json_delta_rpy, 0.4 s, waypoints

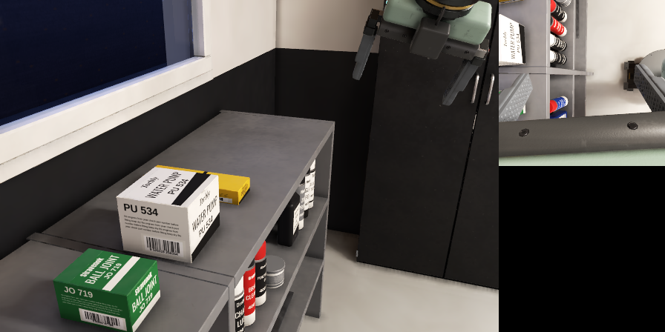R 333 13 744, 25 -46 -85, -97 -10 -23, 110. Camera 317 641 877, 32 -86 -39, -94 -35 0

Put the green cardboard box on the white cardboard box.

{"arm": {"position": {"x": 11.3, "y": 3.1, "z": -8.0}, "rotation": {"roll": -0.5, "pitch": -0.2, "yaw": 2.5}}}
